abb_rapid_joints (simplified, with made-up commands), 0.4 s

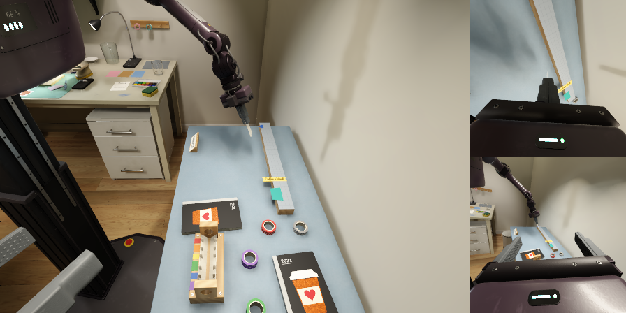R joints -24 108 -42 102 69 62 -105, 363 -319 414, 27 96 -7, 92 -24 32, 110. L joints 37 77 -70 99 -32 -12 -9, 481 382 163, 43 -13 -89, 85 -27 45, 0. Torso joints 920. Base. Camera 547 -402 628, -10 77 -63, 99 16 3
T_ROB_R: MoveAbsJ [-23.7,108.2,-42.1,102.3,69.3,61.9,-104.8], v10, fine, tool0;
T_ROB_R: g_MoveTo 110.0;
T_ROB_L: MoveAbsJ [37.0,77.4,-69.6,98.5,-32.1,-12.3,-8.7], v10, fine, tool0;
T_ROB_L: g_MoveTo 0.0;
Set_torso [920.5];
Set_base [0.0,0.0,0.0];

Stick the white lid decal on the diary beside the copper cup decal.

T_ROB_L: MoveAbsJ [39.6,69.8,-71.3,101.4,-36.7,-14.3,-18.9], v300, fine, tool0;
Set_base [0.0,0.1,0.0];
